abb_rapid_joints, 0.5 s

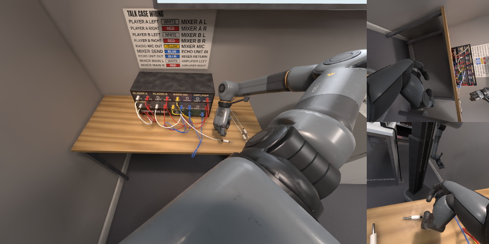R joints 19 102 -60 94 -53 79 66, 277 -437 897, -32 -18 -93, -29 95 -8, 13, tips 17 26 107, 26 67 109, 6 44 75, -13 40 67. L joints -49 35 -40 77 -9 63 118, 84 144 738, 21 -96 19, -87 -9 49, 12, tips 17 -26 108, 26 -66 109, 6 -44 75, -13 -40 67. Torso joints 697. Base. Head -35 52. Camera 112 -44 1445, 50 -35 -79, -58 -82 0
T_ROB_R: MoveAbsJ [19.1,101.9,-60.3,94.4,-53.2,79.5,66.3], vmax, fine, tool0;
T_ROB_R: g_MoveTo 12.6;
T_ROB_R: Set_thumb [16.9,26.1,107.3];
T_ROB_R: Set_index [25.8,66.5,108.7];
T_ROB_R: Set_middle [5.6,43.9,75.3];
T_ROB_R: Set_ring [-13.1,39.9,67.0];
T_ROB_L: MoveAbsJ [-48.5,34.5,-40.2,77.1,-8.7,63.1,117.7], vmax, fine, tool0;
T_ROB_L: g_MoveTo 12.1;
T_ROB_L: Set_thumb [17.4,-26.2,107.6];
T_ROB_L: Set_index [25.7,-66.0,108.7];
T_ROB_L: Set_middle [5.6,-43.7,75.0];
T_ROB_L: Set_ring [-13.1,-40.4,66.7];
Set_torso [696.9];
Set_base [0.0,0.0,0.0];
Set_head [-35.3,52.1];

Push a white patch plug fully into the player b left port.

T_ROB_R: MoveAbsJ [21.0,91.8,-66.3,86.3,-57.4,75.1,64.7], vmax, fine, tool0;
T_ROB_R: g_MoveTo 13.1;
T_ROB_R: Set_thumb [17.3,25.8,108.0];
T_ROB_R: Set_index [25.1,66.6,108.7];
T_ROB_R: Set_middle [5.6,43.3,75.0];
T_ROB_R: Set_ring [-13.2,39.9,67.1];
T_ROB_L: MoveAbsJ [-48.5,34.6,-40.2,77.1,-8.7,63.1,117.7], vmax, fine, tool0;
T_ROB_L: g_MoveTo 12.4;
T_ROB_L: Set_thumb [17.4,-26.0,107.2];
T_ROB_L: Set_index [26.2,-66.8,108.7];
T_ROB_L: Set_ring [-13.1,-40.4,66.6];
Set_base [-0.1,0.0,0.0];
